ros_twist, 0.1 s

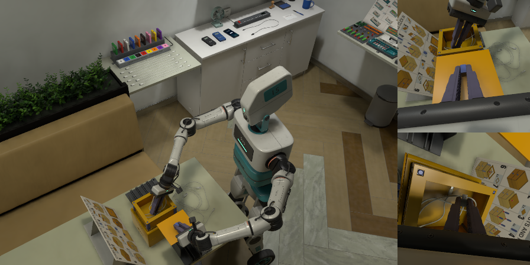R 664 53 207, 46 19 -87, 80 34 50, 14. L 595 229 298, 17 -77 -62, -98 -22 0, 13. Base. Camera 886 1101 1906, -28 -63 -72, -92 39 2

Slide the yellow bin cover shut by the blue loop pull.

right_twist: {linear: {x: -0.003, y: -0.001, z: -0.029}, angular: {x: 0.00, y: 0.00, z: 0.00}}
right_gripper: {position: 0.000}
left_twist: {linear: {x: 0.000, y: 0.000, z: 0.000}, angular: {x: 0.00, y: 0.00, z: 0.00}}
left_gripper: {position: 0.000}
cmd_vel: {linear: {x: 0.000, y: 0.000}, angular: {z: 0.00}}
